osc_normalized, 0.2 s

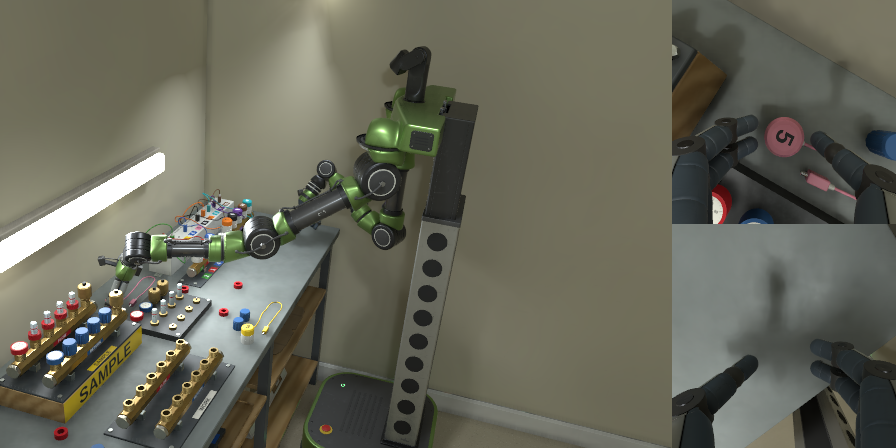R 401 -273 59, 0 -1 -100, -64 -77 1, 50, tips 0 -34 146, 12 33 146, -12 33 146. L 788 472 52, 34 16 -93, 42 -91 0, 50, tips 0 34 145, 12 -32 146, -12 -32 146. Base. Camera -161 1931 1119, 18 -89 -41, -96 -24 10

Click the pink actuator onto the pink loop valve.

[0.000, 0.000, 0.000, 0.000, 0.000, 0.000, 0.21, 0.000, 0.000, 0.000, 0.000, 0.000, 0.000, 0.000, 0.000, 0.000, 0.003, 0.002, -0.024, 0.000, 0.000, 0.000, 0.21, 0.000, 0.000, 0.000, 0.000, 0.000, 0.000, 0.000, 0.000, 0.000, 0.000, 0.000, 0.000]
